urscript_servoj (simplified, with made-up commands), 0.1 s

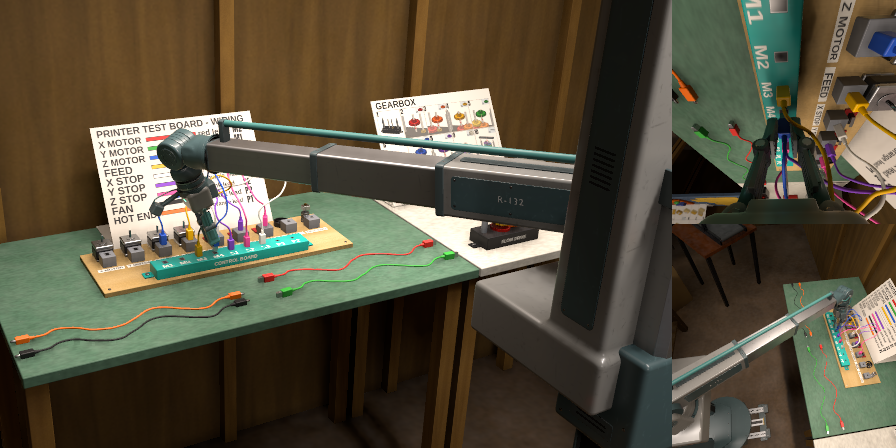R joints -29 84 242 240 -16 -93 120, 867 391 883, 0 -31 -95, 100 1 0, 15. Torso joints 708. Base. Camera -798 1046 1691, 79 -47 -40, -49 -87 4
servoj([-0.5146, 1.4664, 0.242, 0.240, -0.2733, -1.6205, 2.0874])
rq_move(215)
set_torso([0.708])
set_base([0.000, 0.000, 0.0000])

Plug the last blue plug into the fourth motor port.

servoj([-0.5163, 1.4570, 0.243, 0.241, -0.2806, -1.6157, 2.0913])
rq_move(255)
